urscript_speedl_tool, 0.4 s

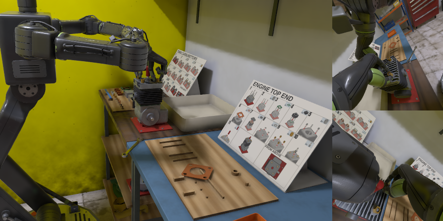R -25 319 1264, 5 100 8, 93 -7 37, 2, tips 15 35 125, 15 60 126, 6 43 74, -10 40 66, -21 39 59. L -115 318 1309, 6 98 -18, -55 18 82, 3, tips 15 -35 124, 15 -61 126, 6 -44 75, -10 -40 66, -22 -39 59. Base. Camera 559, 2 35 94, 100 -4 0

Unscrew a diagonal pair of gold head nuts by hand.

speedl(in_tool([-0.001, 0.000, -0.001, 0.02, 0.06, -0.75]), a=5) # right
rq_move(254) # right
set_thumb([0.003, 0.023, -0.011]) # right
set_index([0.005, -0.034, -0.012]) # right
set_middle([0.000, 0.000, -0.008]) # right
set_ring([0.000, -0.001, -0.007]) # right
set_little([0.002, 0.000, -0.009]) # right
speedl(in_tool([0.003, 0.000, 0.002, -0.01, -0.12, -0.76]), a=5) # left
rq_move(255) # left
set_thumb([0.002, -0.018, -0.009]) # left
set_index([0.005, 0.034, -0.009]) # left
set_middle([0.000, 0.000, -0.007]) # left
set_ring([0.000, 0.000, -0.008]) # left
set_little([0.002, 0.001, -0.006]) # left
set_base([0.000, 0.000, 0.000])
